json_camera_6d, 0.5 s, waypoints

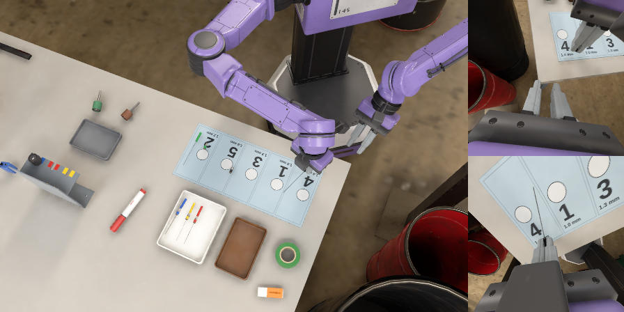R 195 27 1174, 7 37 92, -70 -64 31, 4. L 320 -29 1167, -34 73 60, -74 -60 30, 22. Camera 1152, -7 -37 -92
{"right": {"position": [0.195, 0.027, 1.174], "rotation": [-0.710, 0.670, -0.215, -0.700, -0.641, 0.314], "gripper": 0.004}, "left": {"position": [0.320, -0.029, 1.167], "rotation": [-0.575, 0.341, -0.744, -0.743, -0.598, 0.301], "gripper": 0.022}}

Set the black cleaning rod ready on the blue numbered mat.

{"right": {"position": [0.197, 0.038, 1.201], "rotation": [-0.710, 0.671, -0.215, -0.701, -0.641, 0.314], "gripper": 0.000}, "left": {"position": [0.320, -0.029, 1.167], "rotation": [-0.575, 0.341, -0.744, -0.743, -0.597, 0.301], "gripper": 0.022}}
